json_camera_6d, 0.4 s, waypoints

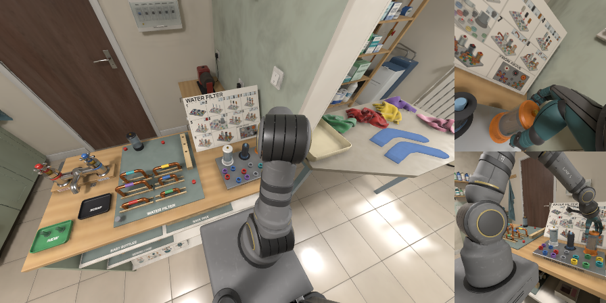R 186 -64 790, 0 64 77, 18 -76 62, 61, tips 12 3 105, 18 76 105, 4 76 106. Base. Head -19 51. Camera 1544, 0 -63 -78
{"arm": {"position": [0.186, -0.064, 0.790], "rotation": [-0.984, -0.135, 0.117, 0.178, -0.761, 0.624], "gripper": 0.061, "thumb": [0.012, 0.003, 0.105], "index": [0.018, 0.076, 0.105], "middle": [0.004, 0.076, 0.106]}, "base": [0.000, 0.000, 0.000], "head": [-0.330, 0.890]}

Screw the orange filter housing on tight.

{"arm": {"position": [0.189, -0.068, 0.789], "rotation": [-0.951, 0.238, -0.195, -0.308, -0.741, 0.597], "gripper": 0.061, "thumb": [0.012, 0.002, 0.105], "index": [0.018, 0.076, 0.105], "middle": [0.004, 0.076, 0.106]}, "base": [0.000, 0.000, 0.000], "head": [-0.329, 0.890]}
